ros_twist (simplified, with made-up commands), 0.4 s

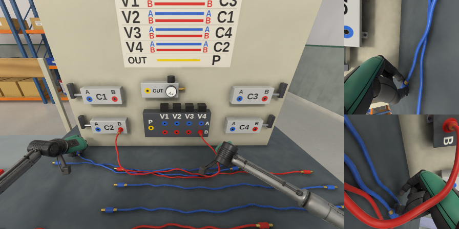R 616 -257 14, 13 -60 -79, 98 20 2, 10, tips 15 29 124, 15 65 125, 7 44 74, -10 40 66, -22 39 59. L 667 452 14, 38 48 -79, -80 60 -2, 2, tips 15 -34 124, 16 -57 127, 7 -45 63, -10 -43 56, -22 -42 51. Base. Head 0 22. Camera 138 0 501, 89 0 -46, 0 -100 0

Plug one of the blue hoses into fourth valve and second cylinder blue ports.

right_twist: {linear: {x: -0.004, y: -0.064, z: 0.002}, angular: {x: 0.00, y: 0.00, z: 0.00}}
right_gripper: {position: 0.010}
right_thumb: {thumb_x: 0.000, thumb_y: 0.000, thumb_z: 0.000}
right_index: {index_x: 0.000, index_y: 0.000, index_z: 0.000}
right_middle: {middle_x: 0.000, middle_y: 0.000, middle_z: 0.000}
right_ring: {ring_x: 0.000, ring_y: 0.000, ring_z: 0.000}
right_little: {little_x: 0.000, little_y: 0.000, little_z: 0.000}
left_twist: {linear: {x: 0.000, y: 0.000, z: 0.000}, angular: {x: 0.00, y: 0.00, z: 0.00}}
left_gripper: {position: 0.000}
left_thumb: {thumb_x: 0.000, thumb_y: 0.000, thumb_z: 0.000}
left_index: {index_x: 0.000, index_y: 0.000, index_z: 0.000}
left_middle: {middle_x: 0.000, middle_y: 0.000, middle_z: 0.000}
left_ring: {ring_x: 0.000, ring_y: 0.000, ring_z: 0.000}
left_little: {little_x: 0.000, little_y: 0.000, little_z: 0.000}
cmd_vel: {linear: {x: 0.000, y: 0.000}, angular: {z: 0.000}}
head: {pan: 0.00, tilt: 0.00}
